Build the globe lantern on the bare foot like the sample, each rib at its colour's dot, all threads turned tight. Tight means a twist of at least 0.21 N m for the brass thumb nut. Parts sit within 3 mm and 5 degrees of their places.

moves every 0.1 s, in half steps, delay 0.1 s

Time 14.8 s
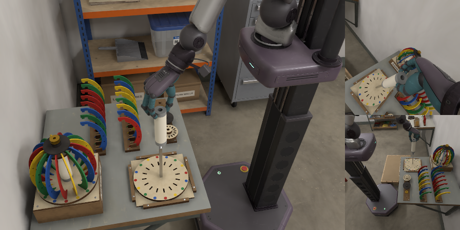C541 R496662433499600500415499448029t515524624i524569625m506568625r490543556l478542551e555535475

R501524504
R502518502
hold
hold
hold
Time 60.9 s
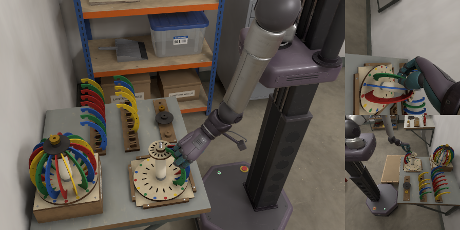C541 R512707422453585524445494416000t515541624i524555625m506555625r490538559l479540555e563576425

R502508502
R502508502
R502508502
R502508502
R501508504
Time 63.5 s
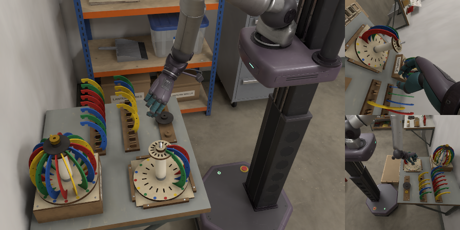C541 R485695473448585498494494400018t515531625i524563625m506563625r490540566l478539559e522572462

R428532612501454496500e435576581
R434548577500466498500e448582561
R446550536500480500500
R462542510
R478528497
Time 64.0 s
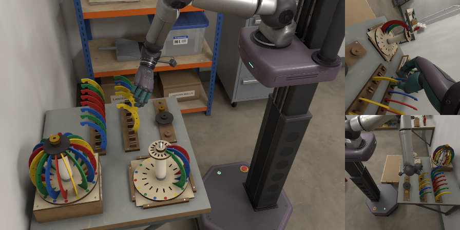C541 R471703492452586483522494403017t515531625i524563625m506563625r490540566l478539559e508588478

R488518496
R494508497
R498502500500500500500
hold
hold
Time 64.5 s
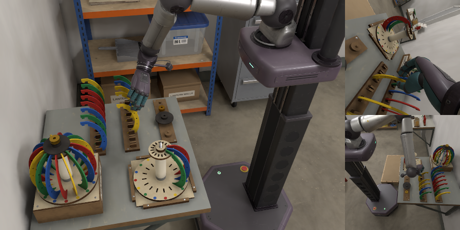C541 R468706491452586483522494403017t515531625i524563625m506563625r490540566l478539559e507592479

R496510497t500506500i500496501m500495500
R491522495
R489524494t500506500i500495500m500495500
R490518497t500505500i500493500m500495500
R496510497t500505500i500494500m500495500
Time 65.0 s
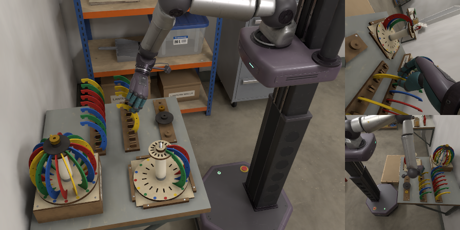C541 R466710490452586483523494403006t515537625i524558626m506558625r490540566l478539559e506594480

Rt500505500i500493500m500495500
R502500500t500503499i500497499m500499499
Rt501508497i499496498m500498498
Rt502513495i498494497m500496497r500500497l501501498
Rt502515495i498492497m500494498
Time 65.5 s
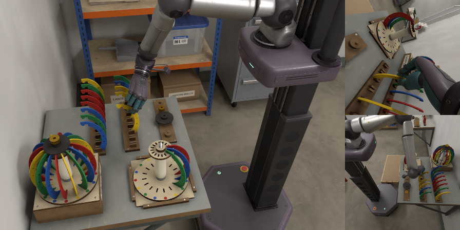C541 R466711490452586483523494403000t515539625i524554626m506555625r490540565l478539559e506595480

Rm500494498r500500497l501501497
Rr500500497
Rl500500498
Rr500498499l500500498
Rr500498499
hold
Rr500499498
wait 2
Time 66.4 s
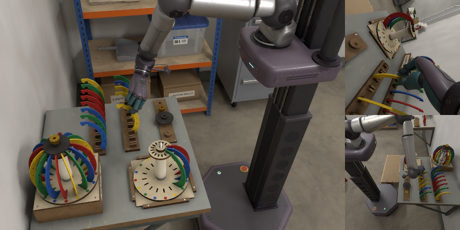C541 R466711490452586483523494403000t515540625i525554626m507555625r491538560l479540554e506595480

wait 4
R502490500
R502480500
R502464500
R502450502
R502440502
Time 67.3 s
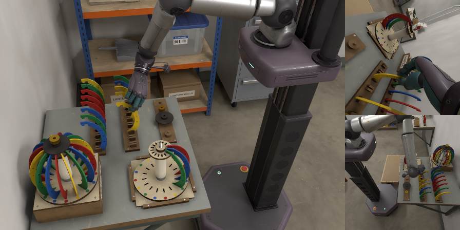C541 R466707490452586483523494403000t515540625i525554626m507555625r491538559l479540554e507593479

R506434503
R529432507
R557430509500502498500
R590420508500504498500
R608408498500506500500e555406472
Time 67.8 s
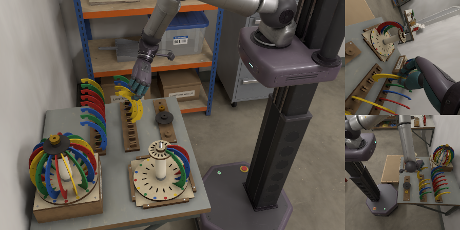C541 R472693491453587484522494403000t515540625i525554626m507555625r491538559l479540554e511581477

R616402471500510500500e575394459
R612402440500514500500e597388448
R595414405500518498500e619386439
R579426379500522498500e639392438
R560440359500526500500e650404444
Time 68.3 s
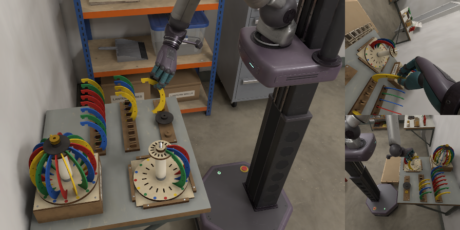C541 R494673480451587489512494401000t515540625i525554626m507555625r491538559l479540554e528558469

R550450348498530500500e659414456
R542454345498536500500e660426470
R540456342498542500500e660438484
R540456342498546500500e655452490
R540458342498548500500e650472483
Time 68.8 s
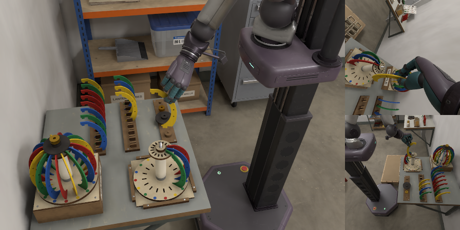C541 R503662447450587502487494401000t515540625i525554626m507555625r491538559l479540554e561540459

R540470344498552500500e647504454
R538488348498554500500e652542418
R531534367498554500500e646596377
R516580395498552500500e634648353
R499624441498552502500e606686350
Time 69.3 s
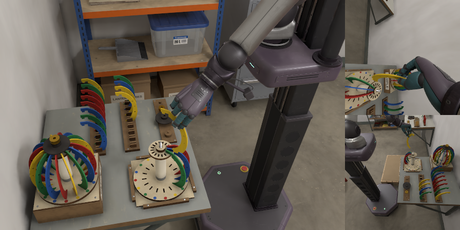C541 R511661416456587520449494414000t515540625i525554626m507555625r491538559l479540554e593542447

R485646481498552502500e577702370
R478654513498550502500e552704397
R476650527500544502500e534694424
R482628528500532502500e522660451
R486600522500520502500e509620471
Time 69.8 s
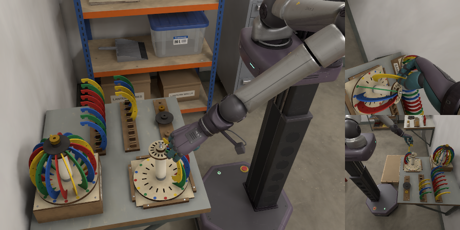C541 R508692414465587534422493438000t515540625i525554626m507555625r491538559l479540554e609583421

R492566515
R497544510500504500500
R499526504
R500516502
R500508502
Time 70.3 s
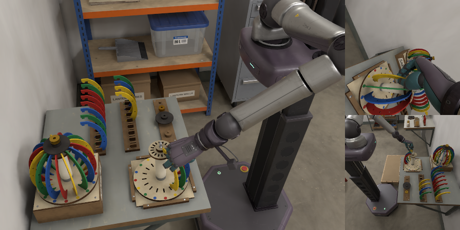C541 R506705416467587536418493443000t515540625i525554626m507555625r491538559l479540554e609600417

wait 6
R500498502
hold
hold
R501502504503504507500
R504504503504506511500
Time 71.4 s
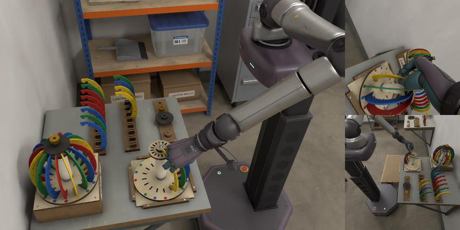C541 R506706416467587536418493443000t515540625i525554626m507555625r491538559l479540554e609601416

R506504501504506511500
R504502501
hold
hold
hold
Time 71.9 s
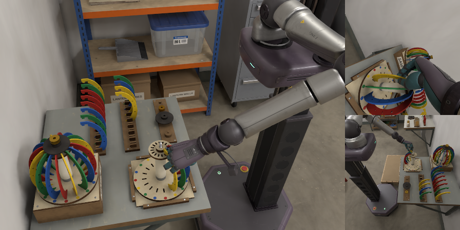C541 R507707416464585539417490446000t515540625i525554626m507555625r491538559l479540554e617611418

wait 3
R502500502500500498500
R502502502
R500506502
R500508502
R500508502
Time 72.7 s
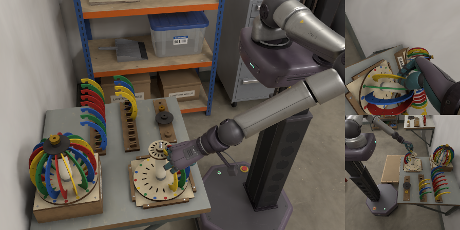C541 R507708416465585540417491446000t515540625i525554626m507555625r491538559l479540554e616611418

R502508502
R502508502
R502508502
R502508502
hold
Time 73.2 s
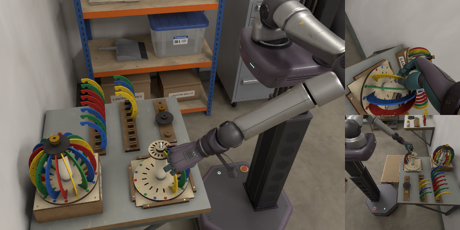C541 R507710416465585540417491446000t515540625i525554626m507555625r491538559l479540554e616613418

hold
R500498502
hold
hold
hold
hold
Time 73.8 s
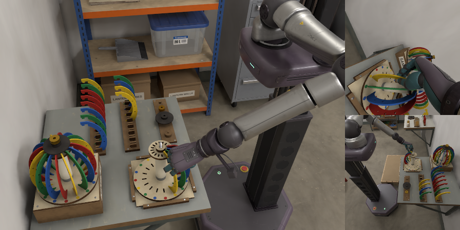C541 R507710416465585540417491446000t515540625i525554626m507555626r491538559l479540554e616613418

hold
Rt501508498i499496499m500497499
R500496502t500501500i500499500m500499500
Rt500498500i500502500m500502500
R502492502t500496500i500504500m500504500
R505466497500498500500t500492499i501509499m500509499r500500501l500500501
R507434491t500492499i499509499r500501503l500499502
R498398502500494500500i499506500m499504500r500500503l500498503
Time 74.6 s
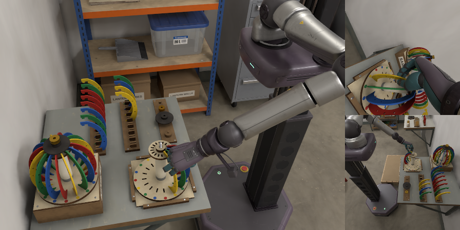C541 R507708416465585540417491446009t514535625i525558626m507560626r491538559l479540554e617612418

R480382523500492500500t500498500i499502500r499502505
R448396559500486500500l500500502
R422430587500482500500i500499500
R404472609500476500500r500501501l501500501
R397502616500470498500r500500501l501500502
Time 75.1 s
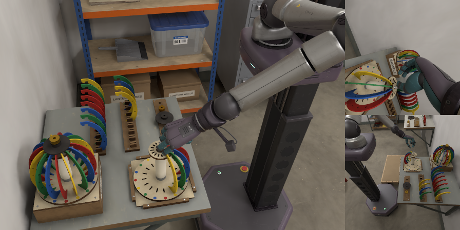C541 R500687422462585537421491439019t515530624i524564625m506564626r490540565l478539558e604584419

R397518618500464498500r500500501e271460542
R397524618498458498500e279490557
R399526618498450498500e291514571
R401526620498444498500e301532587
R400526622500440498500e315550599
